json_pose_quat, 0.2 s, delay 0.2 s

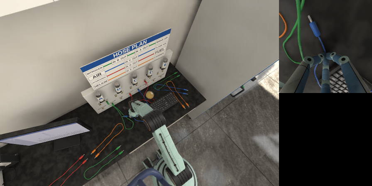R 509 8 23, -2 8 -100, 15 -99 -8, 0, tips 0 -4 147, 5 5 146, -6 5 147. Base. Camera 168 169 1216, 39 -26 -89, -54 -84 1
{"arm": {"position": [0.509, 0.008, 0.023], "rotation": [0.042, -0.996, -0.075, 0.005], "gripper": 0.000, "thumb": [0.000, -0.004, 0.147], "index": [0.005, 0.005, 0.146], "middle": [-0.006, 0.005, 0.147]}, "base": [0.000, 0.000, 0.000]}

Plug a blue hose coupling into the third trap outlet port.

{"arm": {"position": [0.509, 0.008, 0.019], "rotation": [0.042, -0.996, -0.076, 0.005], "gripper": 0.009, "thumb": [0.000, -0.018, 0.146], "index": [0.016, 0.009, 0.145], "middle": [-0.015, 0.009, 0.146]}}
